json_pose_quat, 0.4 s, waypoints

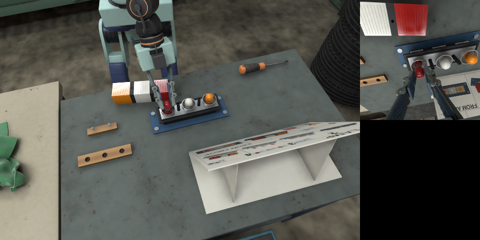R 476 107 109, 40 9 -91, -24 97 0, 24. Camera 908 128 720, -50 2 -86, 10 99 -4
{"arm": {"position": [0.476, 0.107, 0.109], "rotation": [0.206, -0.117, 0.971, 0.022], "gripper": 0.024}}

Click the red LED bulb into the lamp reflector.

{"arm": {"position": [0.476, 0.108, 0.093], "rotation": [0.206, -0.116, 0.971, 0.022], "gripper": 0.000}}
